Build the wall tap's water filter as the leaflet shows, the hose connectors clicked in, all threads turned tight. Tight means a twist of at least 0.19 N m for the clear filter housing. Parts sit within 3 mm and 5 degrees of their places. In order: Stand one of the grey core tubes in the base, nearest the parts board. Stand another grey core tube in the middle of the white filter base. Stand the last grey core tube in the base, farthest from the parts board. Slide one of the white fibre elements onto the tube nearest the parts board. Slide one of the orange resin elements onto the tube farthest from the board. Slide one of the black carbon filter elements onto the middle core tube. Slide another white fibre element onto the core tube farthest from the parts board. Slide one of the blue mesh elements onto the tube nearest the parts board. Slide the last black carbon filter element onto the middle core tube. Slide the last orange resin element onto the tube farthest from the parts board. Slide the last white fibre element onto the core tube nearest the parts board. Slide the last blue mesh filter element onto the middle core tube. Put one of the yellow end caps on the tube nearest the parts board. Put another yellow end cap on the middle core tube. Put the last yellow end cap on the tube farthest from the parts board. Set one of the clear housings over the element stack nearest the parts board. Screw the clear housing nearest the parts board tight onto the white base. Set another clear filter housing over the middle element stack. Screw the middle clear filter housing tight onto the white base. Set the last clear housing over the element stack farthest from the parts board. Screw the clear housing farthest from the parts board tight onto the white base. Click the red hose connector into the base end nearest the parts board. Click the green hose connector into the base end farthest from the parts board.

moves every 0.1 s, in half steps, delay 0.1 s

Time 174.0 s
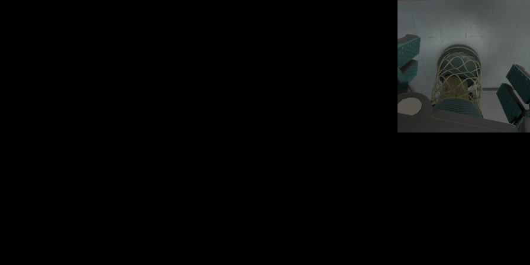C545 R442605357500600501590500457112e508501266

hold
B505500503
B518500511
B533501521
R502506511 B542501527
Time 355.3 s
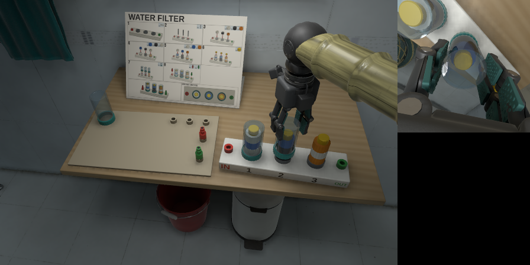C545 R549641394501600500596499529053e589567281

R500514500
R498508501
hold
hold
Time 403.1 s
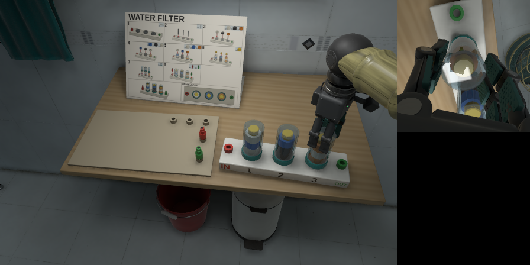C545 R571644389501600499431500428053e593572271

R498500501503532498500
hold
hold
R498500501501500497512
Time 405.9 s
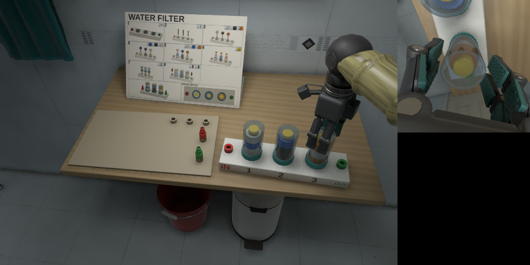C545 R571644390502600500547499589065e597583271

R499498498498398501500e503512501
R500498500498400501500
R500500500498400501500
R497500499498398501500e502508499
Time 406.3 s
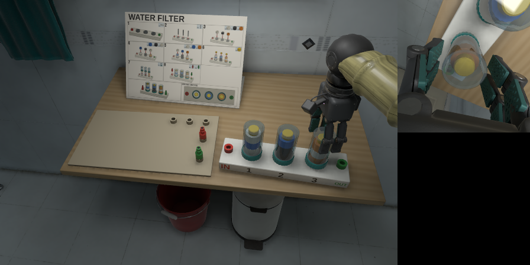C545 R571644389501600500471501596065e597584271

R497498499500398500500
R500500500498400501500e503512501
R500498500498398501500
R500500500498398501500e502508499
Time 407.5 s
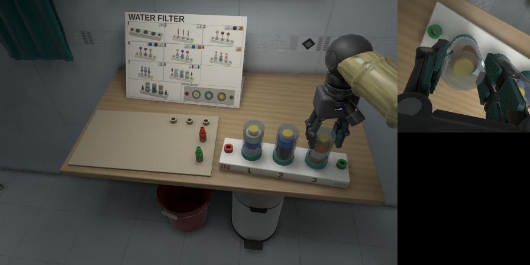C545 R571644389502600500400502498052e597587271

hold
R503500501500502500497
hold
hold
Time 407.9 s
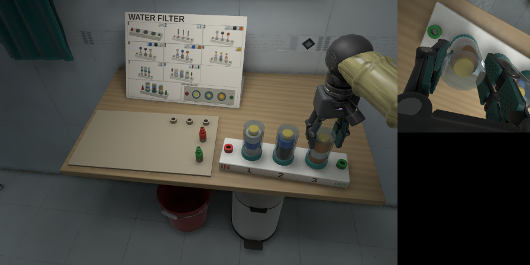C545 R571644389501600500400501498052e597587271

R504502499500514500500e502508499
R504504499502534499500
R503504498502564499500
R503504498502588499500e500496500
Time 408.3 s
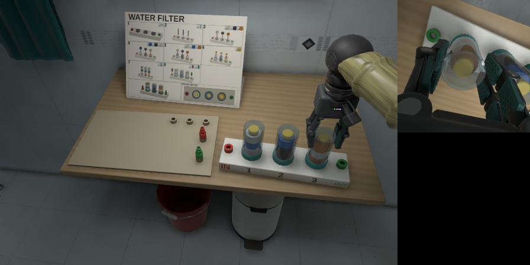C545 R571644389501600500403501524052e597587271

R503504498501598497500
R503504498501602497500e498494501
R502504499501602497500
R502504499501602497500e498494501
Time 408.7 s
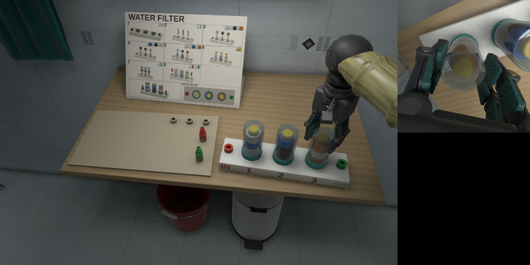C545 R571644390501600500445501584052e597585271

R502504499501602497500
R502504499501600497500e499494498
R502504499503600498500
R502504499503600498500e501498497
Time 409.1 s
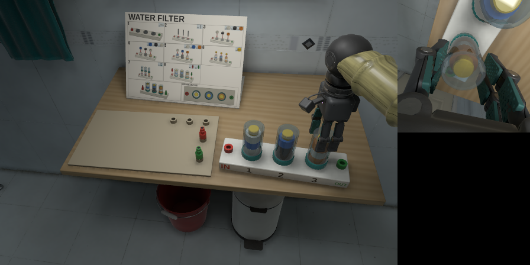C545 R571645390501600500518500598052e597584271

R502502499501600497500
R502502499501602497500
R502502499502602499500e499494498
R502502499503600498500
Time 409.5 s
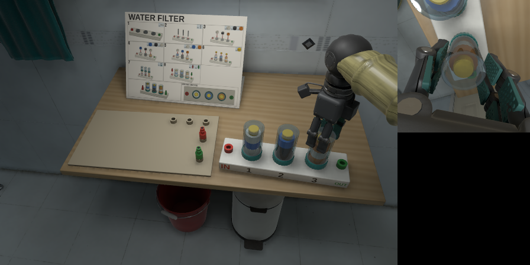C545 R571645390501600500581499559052e596582271

R502502499502602496500e499494498
R502502499501602497500
R502502499501600497500e497490499
R502502499502602496500
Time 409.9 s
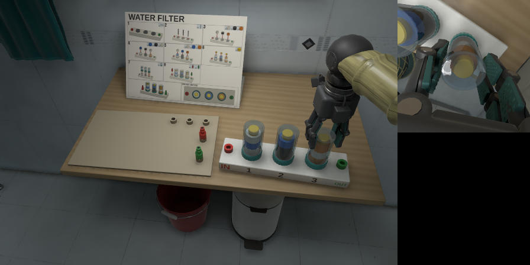C545 R571645390501600500599499487052e596580271

R500502500502602496500e499494498
R500502500501602497500
R500500500501600497500
R500500500501600497500e497490499
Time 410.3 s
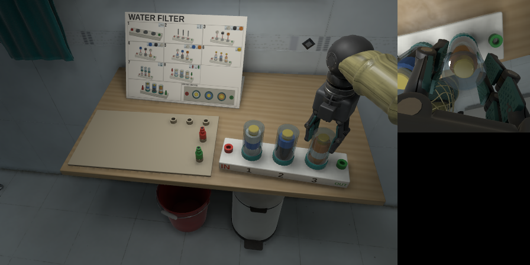C545 R571645390501600500562500422052e595578271

R500500500501600497500
R500500500501600497500e497490502
R500500500501600497500
R500500500501598497500
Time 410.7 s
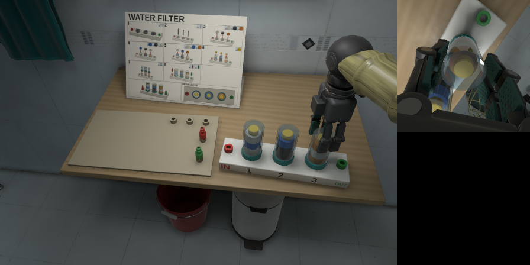C545 R571645389501600500490500400052e595576271

R500500500501598497500e496488501
R500500500503598498500
R500500500503598498500e497490499
R500500500502574499500
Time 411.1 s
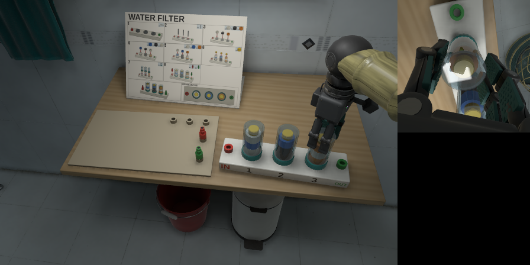C545 R571645389501600500425500434052e594573271

R500500500501534497500
hold
hold
R500500500502500499513
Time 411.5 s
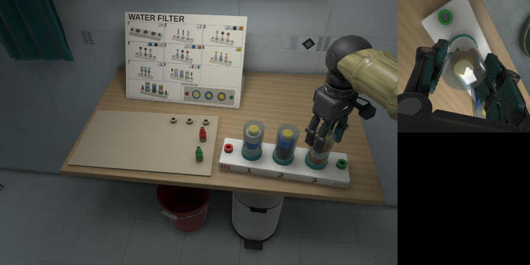C545 R571645389501600499416501446052e593572272

hold
hold
hold
R498498501500488500500
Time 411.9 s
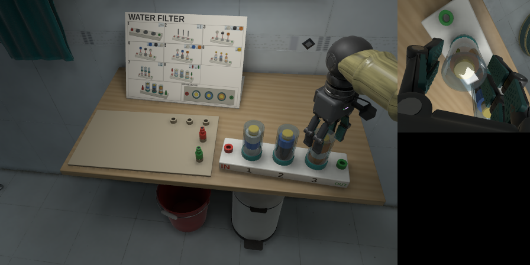C545 R572645389502600500416501446065e593572271

R498498501500452500500
R498498501500416500500e504514499
R499498498498400501500
R499500498497398499500e506518501
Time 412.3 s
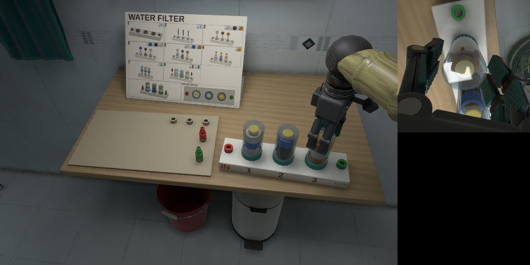C545 R572645389501600500456501410065e594574271

R498498501498398501500
R498500501498398501500
R498500501498400501500e503512501
R498500501498398501500
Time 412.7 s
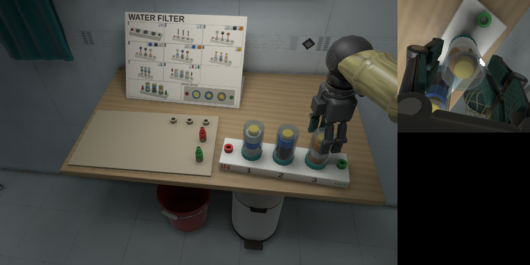C545 R571645390502600500531500405065e595577271

R500500500498398501500e504514499
R497498499498400501500
R497500499497400499500e503512501
R498498501500398500500
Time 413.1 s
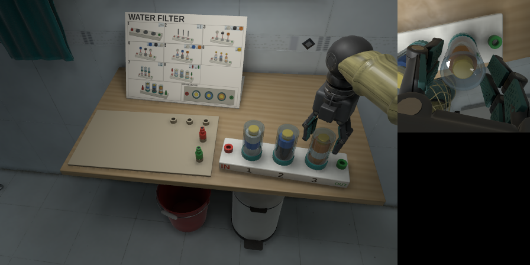C545 R571645390502600500589498455065e596579271

R500500500498398501500e503512498
R499498498498398501500
R497500499498398501500e503510501
R497498499498398501500
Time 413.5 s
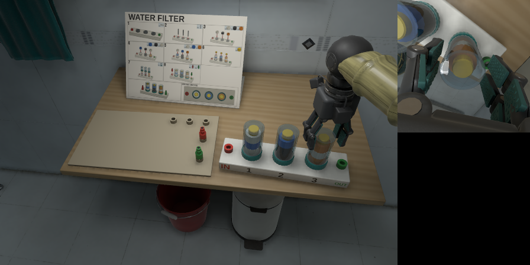C545 R571645390501600500595499530065e596581271

R499498498497398499500e503512501
R499498498500400500500
R497502499498398501500e503512498
R498498501498398501500
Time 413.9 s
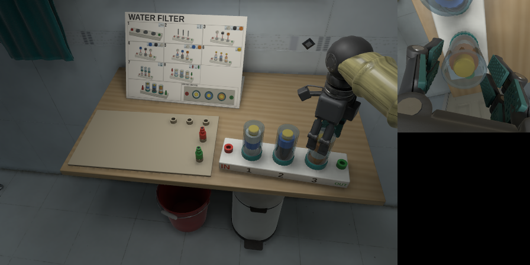C545 R571645389501600500555499584065e597583271

R500498500497398499500e502506499
R499500498497400499500
R499500498498398501500e502508499
R498498501498398501500
